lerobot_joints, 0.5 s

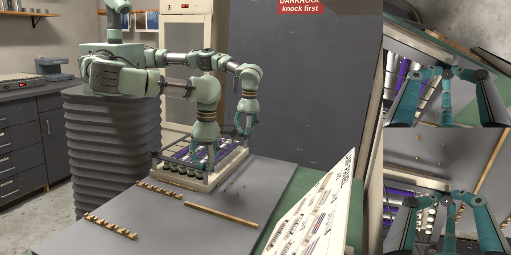R joints 96 57 -104 91 -116 96 -53, 514 -378 960, 0 0 -100, -53 -85 0, 19, tips 0 -20 145, 19 5 147, -4 13 144. L joints 94 -4 -107 45 -104 96 59, 616 -17 963, 0 0 -100, 74 67 0, 18, tips 0 18 146, 13 -10 145, -13 -10 145. Torso joints 403. Base. Camera 676 -1228 1359, -23 93 -30, 97 24 2
{"right_j1.pos": 95.9, "right_j2.pos": 56.6, "right_j3.pos": -104.3, "right_j4.pos": 91.2, "right_j5.pos": -116.2, "right_j6.pos": 96.2, "right_j7.pos": -53.3, "right_grip.pos": 14, "right_thumb_x.pos": 0.0, "right_thumb_y.pos": -19.6, "right_thumb_z.pos": 145.0, "right_index_x.pos": 19.2, "right_index_y.pos": 5.3, "right_index_z.pos": 146.6, "right_middle_x.pos": -3.7, "right_middle_y.pos": 13.2, "right_middle_z.pos": 144.4, "left_j1.pos": 93.5, "left_j2.pos": -3.8, "left_j3.pos": -107.5, "left_j4.pos": 44.6, "left_j5.pos": -103.8, "left_j6.pos": 96.1, "left_j7.pos": 59.5, "left_grip.pos": 13, "left_thumb_x.pos": 0.0, "left_thumb_y.pos": 17.8, "left_thumb_z.pos": 146.1, "left_index_x.pos": 13.4, "left_index_y.pos": -9.9, "left_index_z.pos": 145.5, "left_middle_x.pos": -13.3, "left_middle_y.pos": -9.9, "left_middle_z.pos": 145.2, "t1.pos": 403.1, "forward.pos": 0.0, "left.pos": 0.0, "turn_left.pos": 0.0}

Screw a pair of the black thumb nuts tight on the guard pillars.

{"right_j1.pos": 97.1, "right_j2.pos": 56.3, "right_j3.pos": -106.3, "right_j4.pos": 90.9, "right_j5.pos": -114.7, "right_j6.pos": 95.1, "right_j7.pos": -72.5, "right_grip.pos": 15, "right_thumb_x.pos": 1.0, "right_thumb_y.pos": 8.0, "right_thumb_z.pos": 128.2, "right_index_x.pos": -21.8, "right_index_y.pos": -8.7, "right_index_z.pos": 114.6, "right_middle_x.pos": 18.9, "right_middle_y.pos": -17.9, "right_middle_z.pos": 116.1, "left_j1.pos": 93.3, "left_j2.pos": -3.6, "left_j3.pos": -106.8, "left_j4.pos": 44.8, "left_j5.pos": -104.7, "left_j6.pos": 96.4, "left_j7.pos": 77.4, "left_grip.pos": 14, "left_thumb_x.pos": 0.0, "left_thumb_y.pos": -12.7, "left_thumb_z.pos": 126.6, "left_index_x.pos": -18.1, "left_index_y.pos": 14.6, "left_index_z.pos": 116.5, "left_middle_x.pos": 16.4, "left_middle_y.pos": 12.7, "left_middle_z.pos": 118.1, "t1.pos": 403.1, "forward.pos": 0.2, "left.pos": -0.1, "turn_left.pos": 0.0}
